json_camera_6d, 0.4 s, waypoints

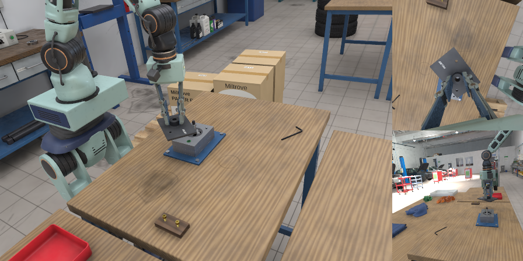R -66 -41 912, 10 84 53, -99 6 9, 29. Base. Camera 1477, -11 -84 -53
{"arm": {"position": [-0.066, -0.041, 0.912], "rotation": [-0.046, 0.536, -0.843, -0.994, 0.056, 0.090], "gripper": 0.029}, "base": [0.000, 0.000, 0.000]}

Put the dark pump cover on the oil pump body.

{"arm": {"position": [-0.029, -0.070, 0.956], "rotation": [-0.575, 0.489, -0.656, -0.812, -0.239, 0.533], "gripper": 0.018}, "base": [0.000, 0.000, 0.000]}
